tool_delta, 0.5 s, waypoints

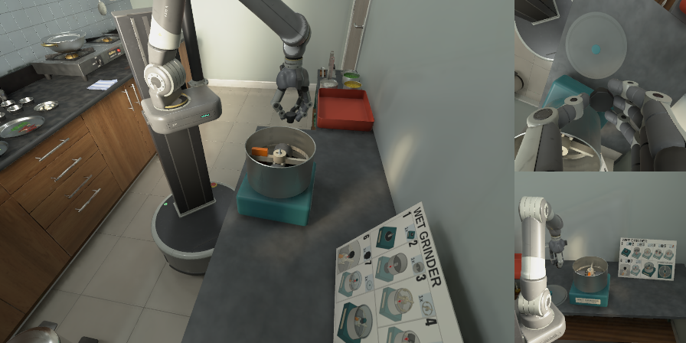R 112 478 872, 0 100 0, 97 0 25, 37, tips 0 -29 176, 30 21 177, 0 32 179, -30 20 177. Base. Camera 727, -2 66 75, 100 3 0

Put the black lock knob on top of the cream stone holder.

R410451434501501469484t500505499i500501500m500488497r500502500 B501500500
